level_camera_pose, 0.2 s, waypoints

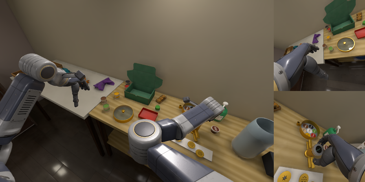R 352 544 403, -1 100 -1, 67 1 74, 57, tips 15 11 124, 24 83 125, 7 83 125, -10 40 66, -22 40 59. L -263 371 422, 0 100 0, -9 0 -100, 96, tips 15 12 123, 21 -106 124, 4 -106 125, -13 -107 122, -28 -104 102. Base. Camera 1387, 0 63 78, 100 0 0
R588636351499600499567501574057t500500500i500500500m500500500r500500500l500500500 L434593356500600500491500400096t500500500i500500500m500500500r500500500l500500500 B500500500

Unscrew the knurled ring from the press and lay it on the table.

R588636351499600499587501549057
